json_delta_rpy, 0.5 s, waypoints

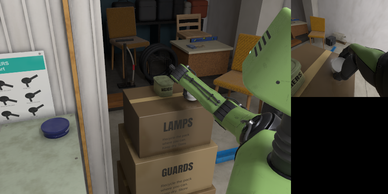R 415 -761 937, 24 -35 -91, -68 -73 10, 52, tips 15 14 124, 22 82 126, 4 79 125, -13 74 122. Camera 116 346 1483, 40 -80 -45, -89 -45 0

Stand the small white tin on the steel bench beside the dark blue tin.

{"arm": {"position": {"x": 49.9, "y": 80.7, "z": 49.5}, "rotation": {"roll": 0.1, "pitch": 0.6, "yaw": 11.7}, "grip": 0.38, "thumb": {"thumb_x": 3.0, "thumb_y": 24.0, "thumb_z": -4.0}, "index": {"index_x": -1.1, "index_y": -19.6, "index_z": -3.0}, "middle": {"middle_x": 0.3, "middle_y": -9.6, "middle_z": -1.9}, "ring": {"ring_x": 0.0, "ring_y": -0.1, "ring_z": 0.0}}}
